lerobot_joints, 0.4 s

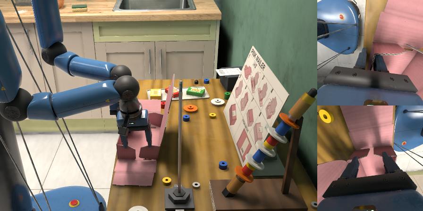R joints -12 -1 102 9 -95 -78, 438 -101 75, 8 18 -98, -100 -3 -8, 69. L joints -26 -6 98 0 -92 -63, 362 78 15, 0 0 -100, 100 1 0, 24. Torso joints 687. Base. Camera 600 -1089 753, -8 88 -48, 100 8 -2
{"right_j1.pos": -12.4, "right_j2.pos": -0.8, "right_j3.pos": 102.1, "right_j4.pos": 9.1, "right_j5.pos": -94.7, "right_j6.pos": -78.3, "right_grip.pos": 74, "left_j1.pos": -26.0, "left_j2.pos": -6.2, "left_j3.pos": 97.8, "left_j4.pos": -0.1, "left_j5.pos": -91.8, "left_j6.pos": -63.3, "left_grip.pos": 26, "t1.pos": 686.8, "forward.pos": 0.0, "left.pos": 0.0, "turn_left.pos": 0.0}

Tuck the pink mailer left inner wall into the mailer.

{"right_j1.pos": -12.4, "right_j2.pos": -0.5, "right_j3.pos": 100.7, "right_j4.pos": 9.3, "right_j5.pos": -94.2, "right_j6.pos": -78.3, "right_grip.pos": 74, "left_j1.pos": -23.1, "left_j2.pos": -6.4, "left_j3.pos": 111.1, "left_j4.pos": 1.1, "left_j5.pos": -104.4, "left_j6.pos": -63.5, "left_grip.pos": 0, "t1.pos": 686.4, "forward.pos": 0.0, "left.pos": -0.1, "turn_left.pos": 0.0}
